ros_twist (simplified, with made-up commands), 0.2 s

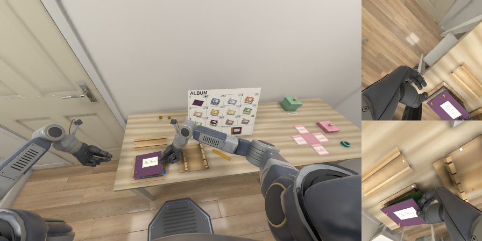R 363 62 59, -33 86 -38, 8 -38 -92, 0, tips 15 41 124, 24 55 125, 6 55 125, -10 43 56, -22 42 51. L 394 314 99, -16 -86 -48, -2 -49 87, 12, tips 15 -33 124, 23 -61 125, 6 -60 125, -10 -40 66, -21 -39 60. Base. Camera 109 -8 675, 63 -8 -77, -13 -99 0

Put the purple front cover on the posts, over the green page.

right_twist: {linear: {x: -0.001, y: 0.000, z: 0.002}, angular: {x: 0.00, y: 0.00, z: 0.00}}
right_gripper: {position: 0.000}
right_thumb: {thumb_x: -0.004, thumb_y: -0.051, thumb_z: 0.024}
right_index: {index_x: 0.004, index_y: 0.025, index_z: 0.006}
right_middle: {middle_x: 0.001, middle_y: 0.023, middle_z: 0.013}
right_ring: {ring_x: 0.000, ring_y: 0.000, ring_z: 0.000}
right_little: {little_x: 0.000, little_y: 0.000, little_z: 0.000}
left_twist: {linear: {x: 0.000, y: 0.000, z: 0.000}, angular: {x: 0.00, y: 0.00, z: 0.00}}
left_gripper: {position: 0.012}
left_thumb: {thumb_x: 0.000, thumb_y: 0.000, thumb_z: 0.000}
left_index: {index_x: 0.000, index_y: 0.000, index_z: 0.000}
left_middle: {middle_x: 0.000, middle_y: 0.000, middle_z: 0.000}
left_ring: {ring_x: 0.000, ring_y: 0.000, ring_z: 0.000}
left_little: {little_x: 0.000, little_y: 0.000, little_z: 0.000}
cmd_vel: {linear: {x: 0.000, y: 0.000}, angular: {z: 0.00}}
